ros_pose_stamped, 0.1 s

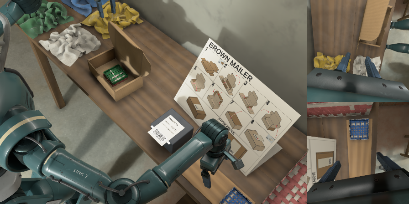R 453 -602 111, 5 -19 -98, -98 -20 -1, 108. L 609 140 226, -9 -17 -98, -99 13 7, 45. Base. Camera 8 -779 1094, 40 43 -81, 73 -68 0
right_pose: {position: {x: 0.4529, y: -0.6024, z: 0.1109}, orientation: {x: 0.771, y: -0.628, z: 0.082, w: 0.059}}
right_gripper: {position: 0.1084}
left_pose: {position: {x: 0.6088, y: 0.1396, z: 0.2263}, orientation: {x: 0.660, y: -0.746, z: 0.032, w: 0.090}}
left_gripper: {position: 0.0452}
base: {forward: 0.0000, left: 0.0000, turn_left: 0.000}

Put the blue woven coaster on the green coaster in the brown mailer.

right_pose: {position: {x: 0.4528, y: -0.6552, z: 0.1099}, orientation: {x: 0.737, y: -0.667, z: 0.083, w: 0.073}}
left_pose: {position: {x: 0.6090, y: 0.1395, z: 0.2258}, orientation: {x: 0.659, y: -0.746, z: 0.032, w: 0.090}}
